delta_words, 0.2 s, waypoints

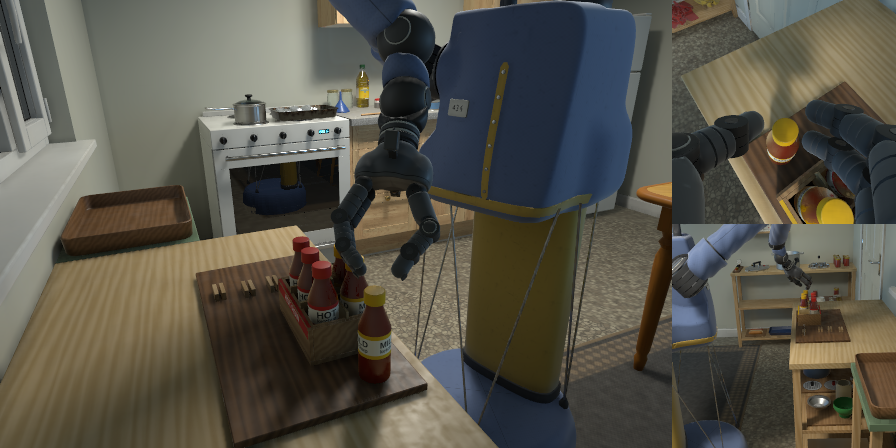R 50 256 545, -21 71 -67, -96 -1 29, 35, tips 0 -29 177, 15 28 178, -15 28 178. Base. Camera 443, -1 35 94, 100 3 0

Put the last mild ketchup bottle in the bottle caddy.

R left 3 down 22 near 5 tipaway 0 open 1t500500500i500500500m500501500 B500500500
